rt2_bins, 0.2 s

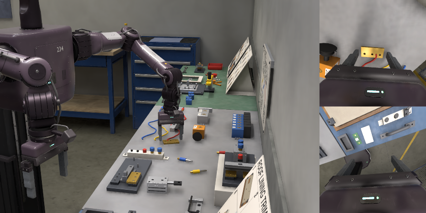R 384 -341 211, 0 0 -100, 0 -100 0, 110. L 370 464 26, 0 0 -100, -83 -56 0, 84. Base. Camera 1018 -998 694, -41 86 -31, 90 43 -1

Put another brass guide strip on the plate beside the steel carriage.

0 128 128 128 128 128 128 0 128 128 121 128 128 128 61 128 128 128
